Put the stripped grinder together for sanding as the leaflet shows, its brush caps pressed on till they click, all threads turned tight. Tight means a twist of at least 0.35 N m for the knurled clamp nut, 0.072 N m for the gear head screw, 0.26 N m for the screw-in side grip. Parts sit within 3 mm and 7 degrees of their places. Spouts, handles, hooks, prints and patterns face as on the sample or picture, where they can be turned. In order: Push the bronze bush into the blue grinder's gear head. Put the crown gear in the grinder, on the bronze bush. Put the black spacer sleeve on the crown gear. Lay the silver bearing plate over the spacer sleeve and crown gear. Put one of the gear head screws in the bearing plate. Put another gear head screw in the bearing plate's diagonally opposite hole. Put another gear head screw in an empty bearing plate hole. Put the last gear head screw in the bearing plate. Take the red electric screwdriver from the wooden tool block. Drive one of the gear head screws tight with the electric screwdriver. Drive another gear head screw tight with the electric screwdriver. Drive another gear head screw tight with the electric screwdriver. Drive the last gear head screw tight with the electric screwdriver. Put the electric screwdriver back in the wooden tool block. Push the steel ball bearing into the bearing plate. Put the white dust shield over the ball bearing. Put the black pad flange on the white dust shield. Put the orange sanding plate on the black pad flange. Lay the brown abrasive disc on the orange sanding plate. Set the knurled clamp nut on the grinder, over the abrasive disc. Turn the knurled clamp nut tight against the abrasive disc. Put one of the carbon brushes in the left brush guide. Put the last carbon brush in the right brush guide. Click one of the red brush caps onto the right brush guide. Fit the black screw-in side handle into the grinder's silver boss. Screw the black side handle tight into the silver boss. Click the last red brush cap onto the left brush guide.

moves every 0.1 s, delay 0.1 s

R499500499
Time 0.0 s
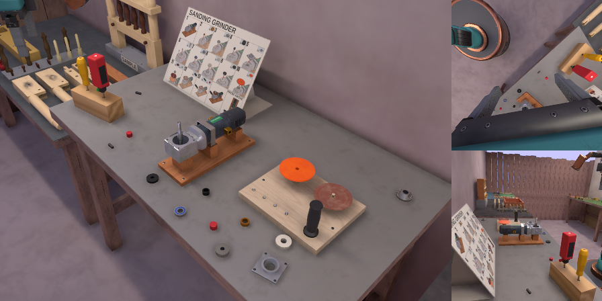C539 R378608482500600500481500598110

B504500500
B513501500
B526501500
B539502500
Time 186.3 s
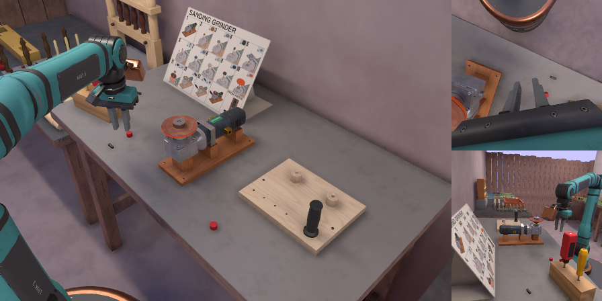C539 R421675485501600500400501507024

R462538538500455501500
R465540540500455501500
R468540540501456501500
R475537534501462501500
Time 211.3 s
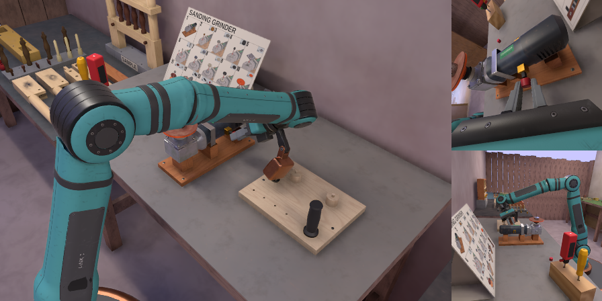C539 R506683488431564533567542561019

R497500500
R495500502
R494500504
R494500504
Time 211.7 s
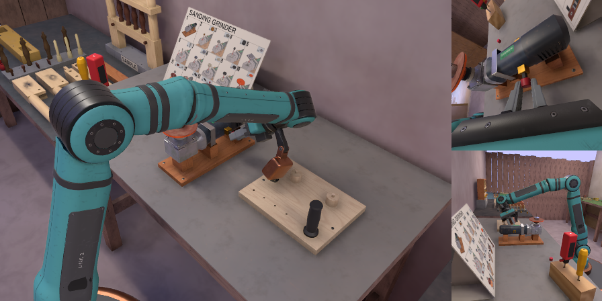C539 R505684488431564533567542561019

R494500504
R495500504
R495500505
R495501504
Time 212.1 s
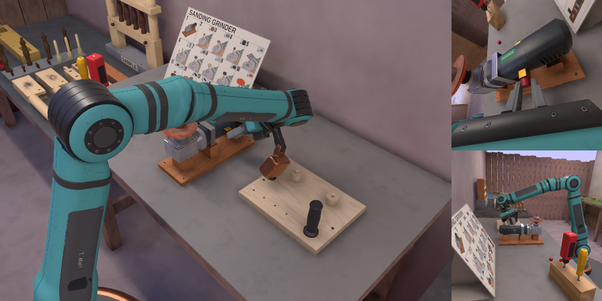C539 R504683490431564533567542561019

R495500504
R496501503
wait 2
R498501500
R499501499
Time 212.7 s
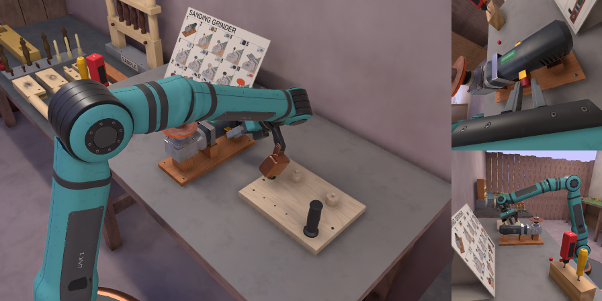C539 R503683490431564532567542561019

hold
R499501499500500500517
hold
hold
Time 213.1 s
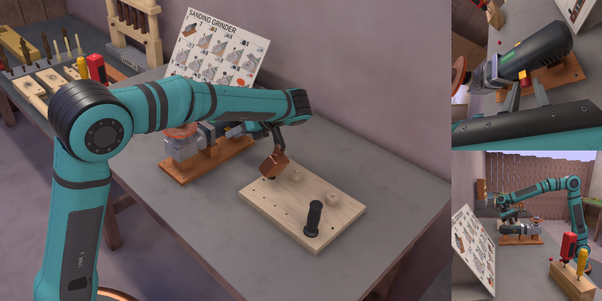C539 R503684490430564533567542561036

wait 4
R499499499
hold
R499498498
hold
R500499499
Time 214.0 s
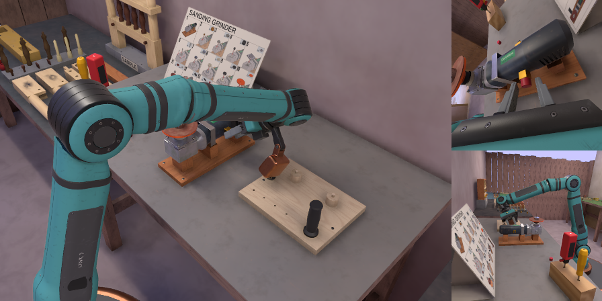C539 R503683490430564533567542561036

hold
hold
hold
R505490492
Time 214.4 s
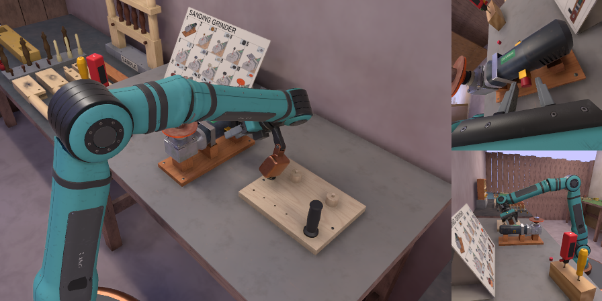C539 R503683490430564533567542561036

R513481484499500499500
R524473473492501495500
R533470466482502490500
R540470459472503485500
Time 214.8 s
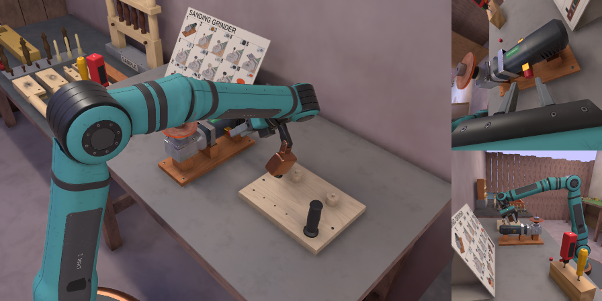C539 R509678484432567530569543558036

R545471454466503481514
R547474450462503478500
R548476447461503477500
R549479444460504477500
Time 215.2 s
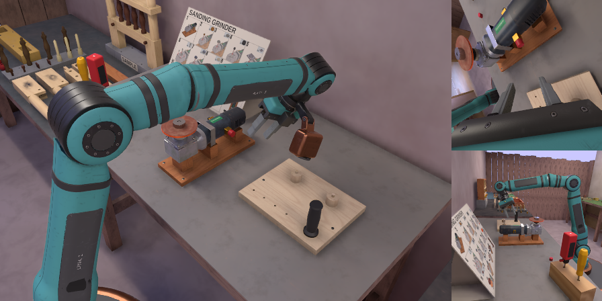C539 R523668469450586502580546538050

R549483442460504478500
R548490440460504478500
R546498439460503477500
R541509438460503477500
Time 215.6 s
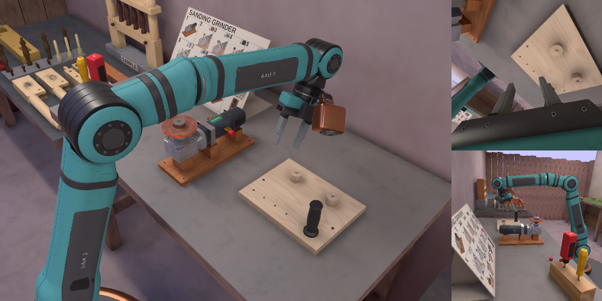C539 R542664447474587459593534512050

R536521441460503477500
R527532446460503478500
R519540453462503479500
R510539458469502483500
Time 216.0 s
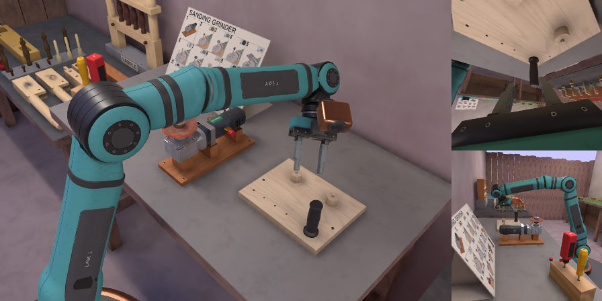C539 R551671431489569428599515498050

R504536460479501488500
R499533455489500493500
R497532450495500497500
R497529452
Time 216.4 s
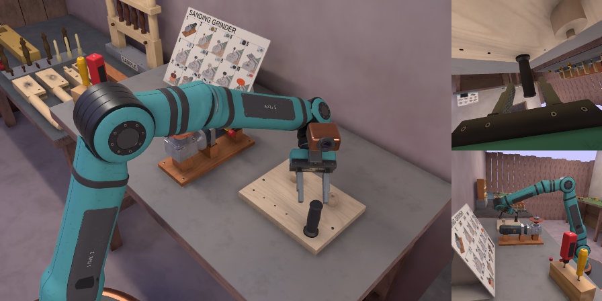C539 R553683417495551414600500495050

R497523460
R498514475
R498507487
hold
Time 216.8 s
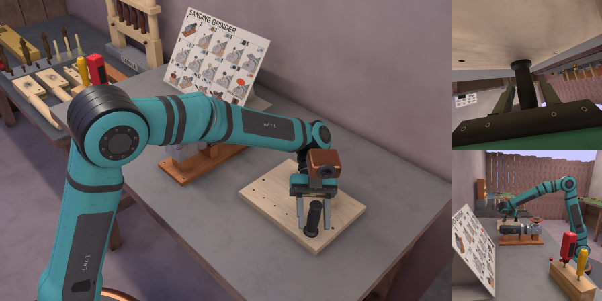C539 R552690404495550413600500495050

hold
hold
R500499500500500500469
hold
hold
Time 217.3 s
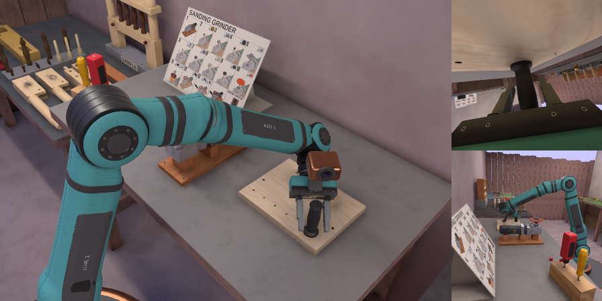C539 R552691404495550413600500495043

hold
R499497499
R499486499
R499472501500499501500
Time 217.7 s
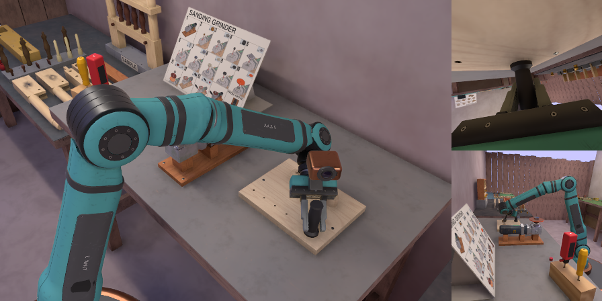C539 R552690404495550413600500495030

R497455506498493507500
R495444515495485515500
R491442527492479521500
R487447539491475525500
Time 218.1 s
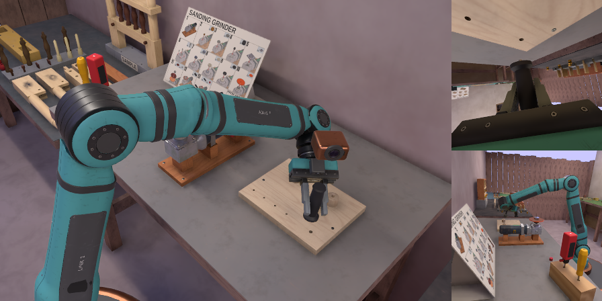C539 R551673408501546411599514508030

R483457549490473527500
R480464555490473527500
R478471558490472527500
R476476560490473527500
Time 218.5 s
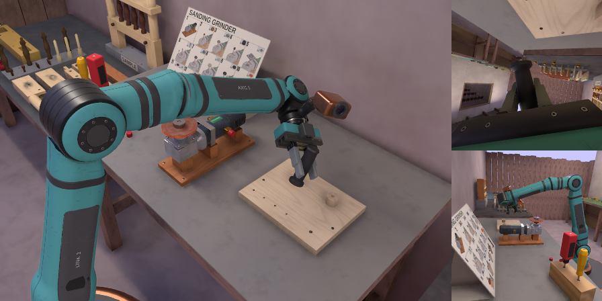C539 R546661423514539409586542531030

R474482561490472528500
R472486561490473528500
R469490561490473528500
R467493560490473528500
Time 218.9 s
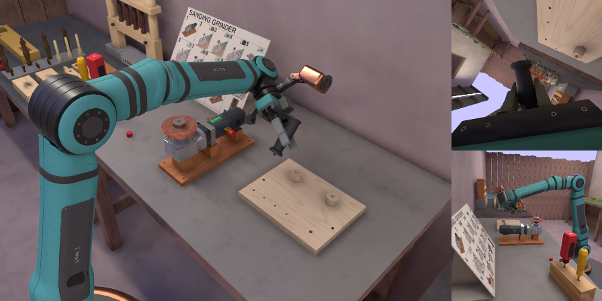C539 R538655444531535412554570547030

R464495559491472528500
R461498557491472528500
R458500555491473528500
R455503554491473528500
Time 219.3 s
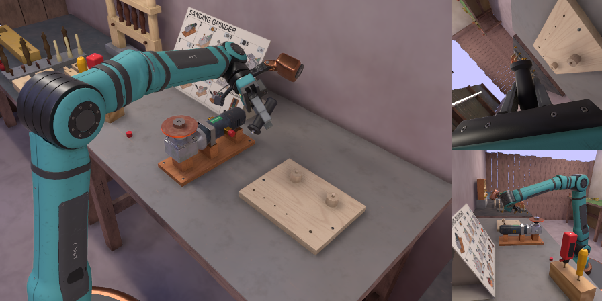C539 R526653464546538420513587548030

R452505551491473528500
R449507548491473528500
R446509544491473528500
R443511541491473528500
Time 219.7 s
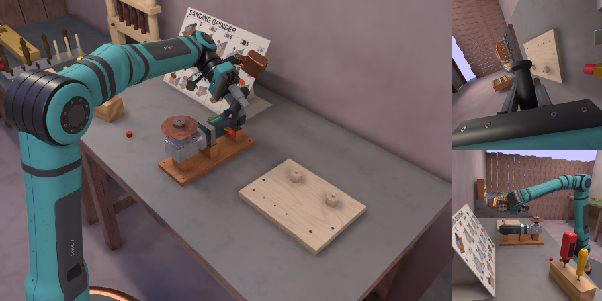C539 R510655482556546431470589535030

R440513538491473528500
R438515534491473529500
R436518530491473529500
R435520527491473529500
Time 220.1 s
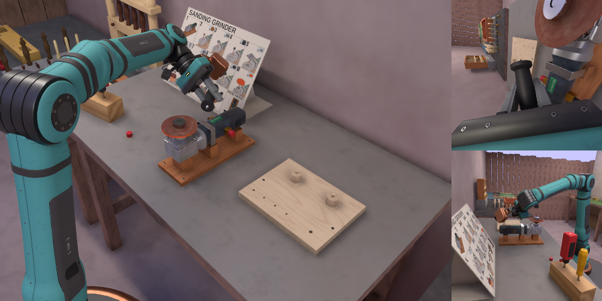C539 R491659495560558444436576510030

R434522523491473529500
R433523519491473529500
R432527514491473529500
R433530511491473529500
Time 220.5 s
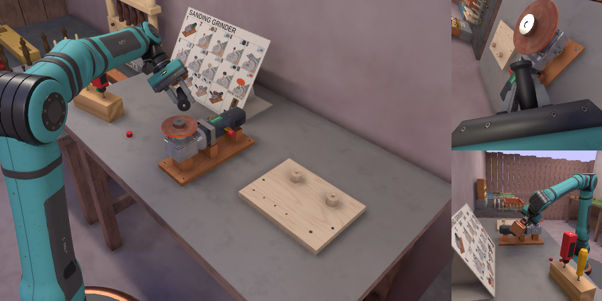C539 R466667503554572456416547474030

R435536506490474529500
R440541501491474529500
R454545494491476527500
R472545489493479524500
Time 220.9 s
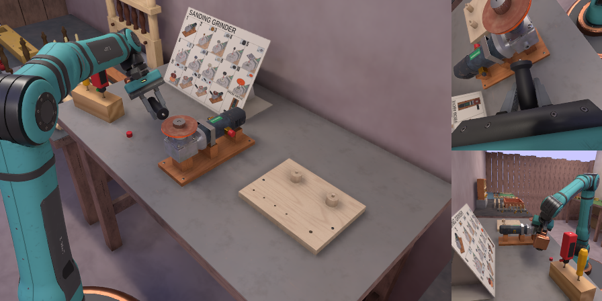C539 R446680505542583462419515444030

R494535481495486517500
R511522474497492510500
R521509470
R524502471
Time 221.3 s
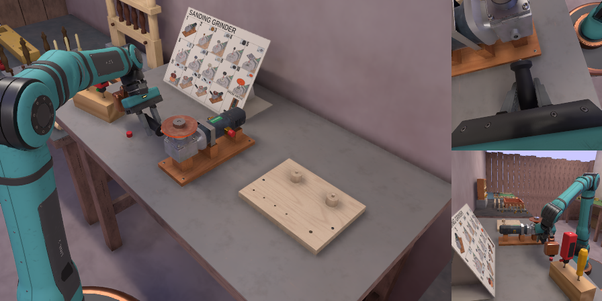C539 R447689498534587463426500433030

R517500479
R509500488
hold
R500499498
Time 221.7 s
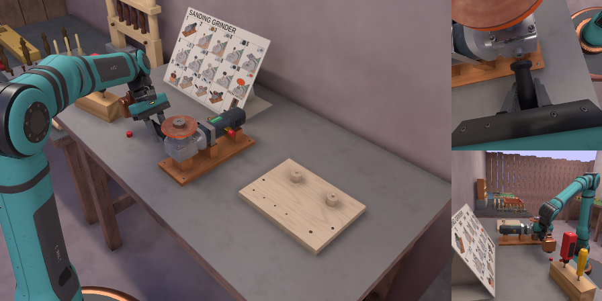C539 R451690493533587463426500433030

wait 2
R500499498
R502498497
R503498495
R504498495
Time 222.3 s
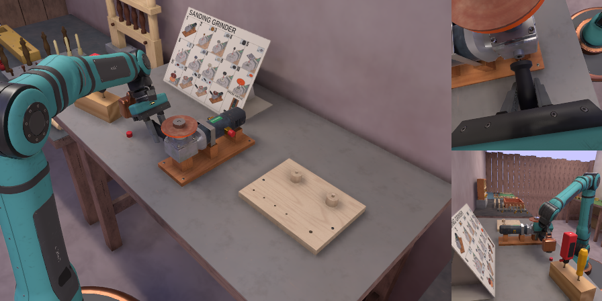C539 R452689492533587463426500433030

R503499495
R503499495
R503499495
R499499499500500500500
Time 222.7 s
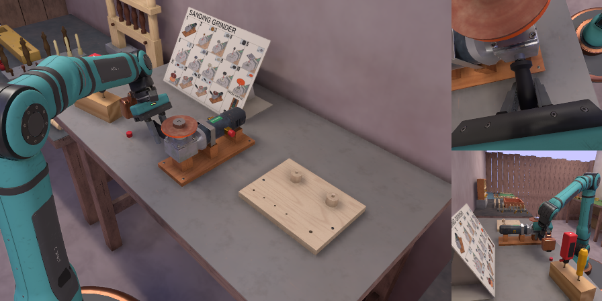C539 R453689491533587463426500433030

hold
hold
hold
hold
hold
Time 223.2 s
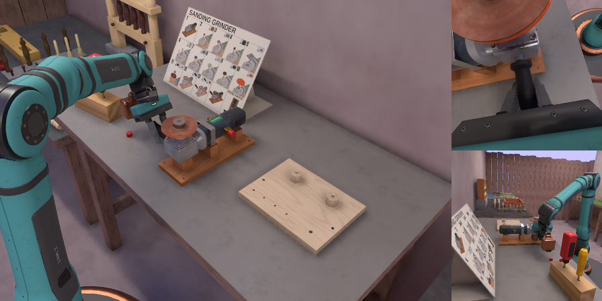C539 R453689491533587463426500433030

R499499501503500497500
R501499501506500493500
R502499501509500489500
R502499501512500487500
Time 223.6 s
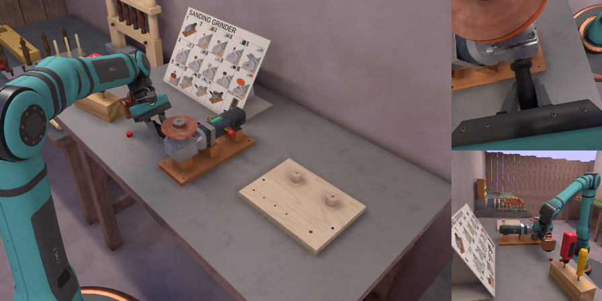C539 R453689492537587466426506433030

R501498501511500488500
R501498501509500491510
R501499500505500495506
R500499500
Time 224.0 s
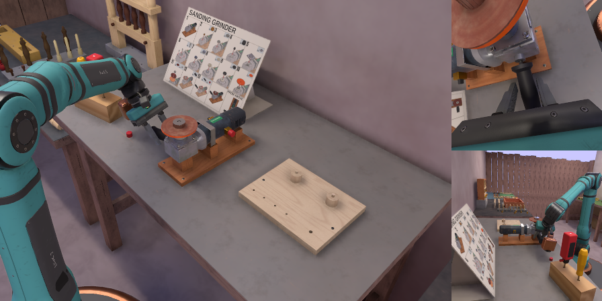C539 R454689492548585476427522435040

R498497500498500502500
R496495500495500506500
R494492500491500510500
R493490501489500512500
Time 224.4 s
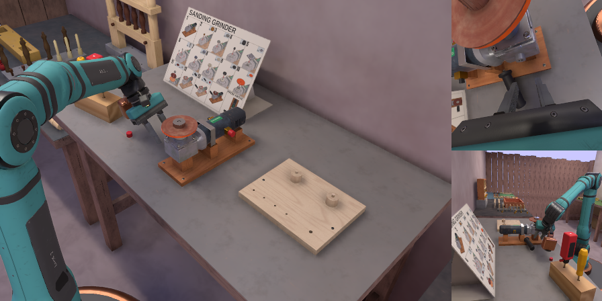C539 R453688492545585474427519434036

R494491501489500512500
R495492501491500509500
R498494501
R501497502497500503500
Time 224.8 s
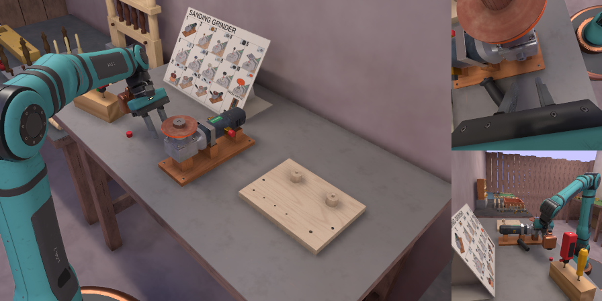C539 R452685493534587464426501433036

R502507501499500501500
R501518501
R500526499
R500527499
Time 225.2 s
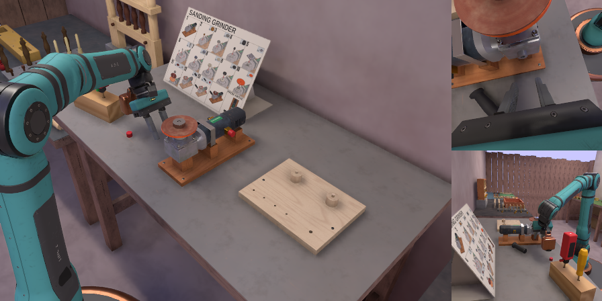C539 R452689494533587463426500433036

R500520499
R499511499
hold
hold
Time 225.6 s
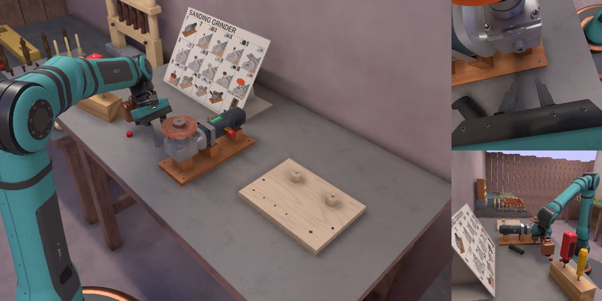C539 R452694494533587463426500433036

hold
R496499496
R494498493
R494489493
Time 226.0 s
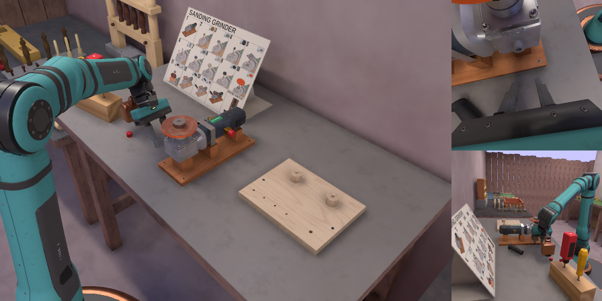C539 R451694493533587463426500433036

R496480496
R498472498
R499471499
R503479502
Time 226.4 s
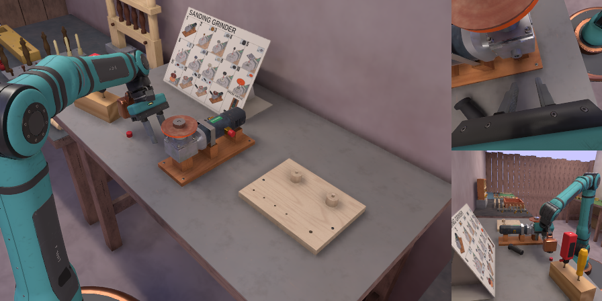C539 R451688492533587463426500433036

R505491505
R505507505
R503518502
R501526500
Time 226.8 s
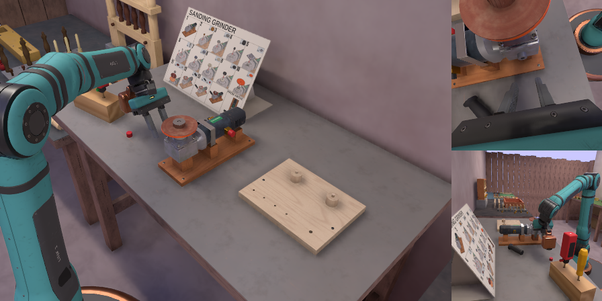C539 R452687494533587463426500433036

R499527498
R496520496
R493509493
R494493494
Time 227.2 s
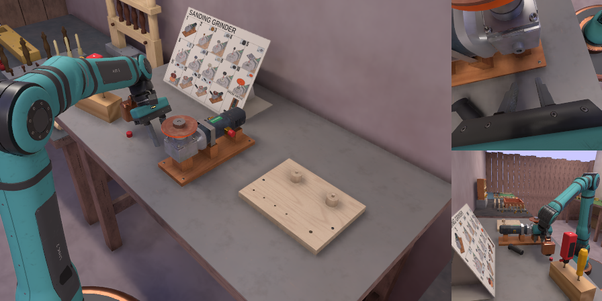C539 R451694493534587463426500433036

R496481496
R498473498
R499471499
R503479502
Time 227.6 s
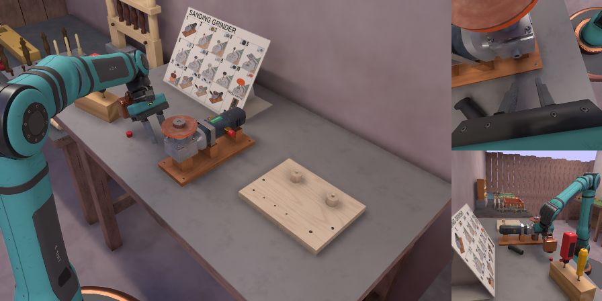C539 R450687492533587463426500433036

R506490504
R506506504
R503518503
R500526500
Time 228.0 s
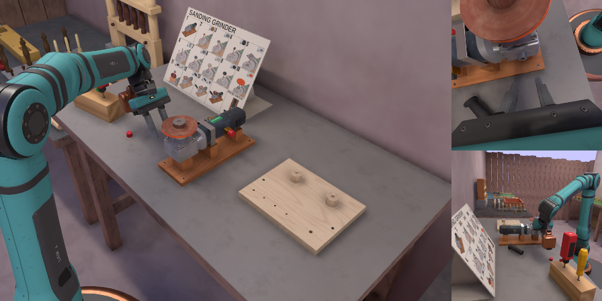C539 R452686494533587463426500433036

R499528499
R496521496
R494509493
R494493494
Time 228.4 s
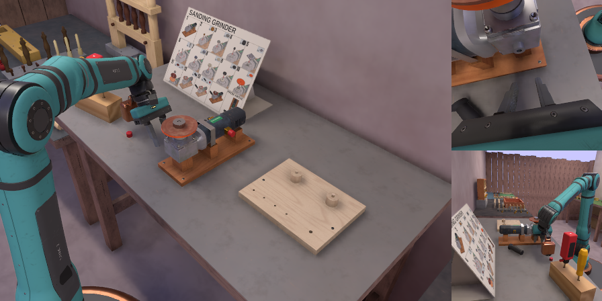C539 R451694493534587463426500433036

R496481496
R498473498
R499471499
R502478502
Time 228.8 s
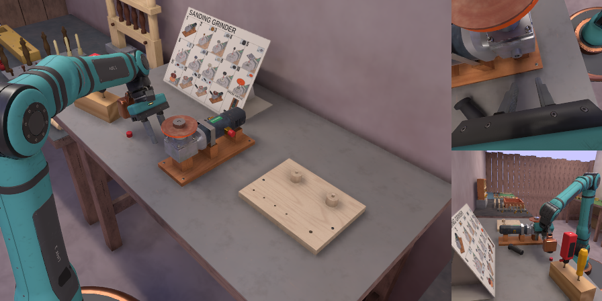C539 R451688492533587463426500433036

R505490504
R505506504
R503519502
R501527500
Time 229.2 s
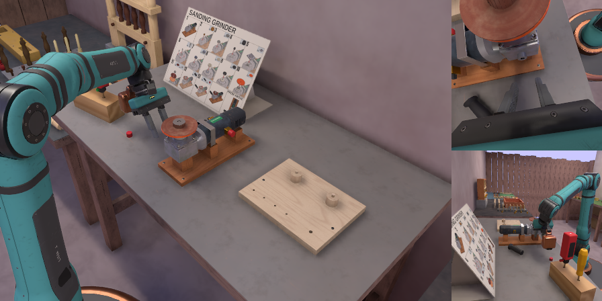C539 R452687494533587463426500433036

R500528499
R496520496
R493509493
R493493494
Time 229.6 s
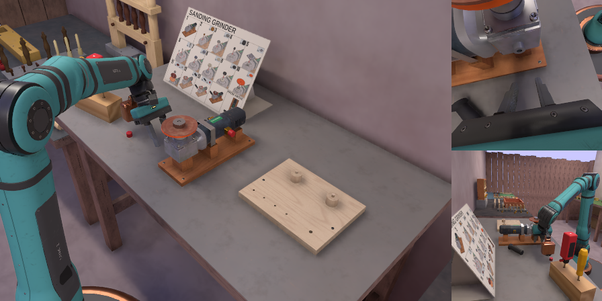C539 R452694493533587463426500433036

R496481496
R498472498
R500471499
R503479502
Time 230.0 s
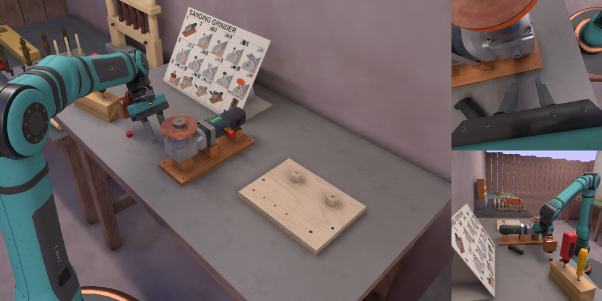C539 R450688492533587463426500433036

R506490504
R505506504
R503518502
R501527500
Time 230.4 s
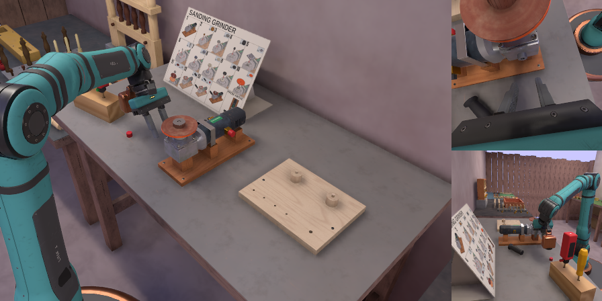C539 R452686494533587463426500433036

R499528499
R496520496
R493509494
R493493494
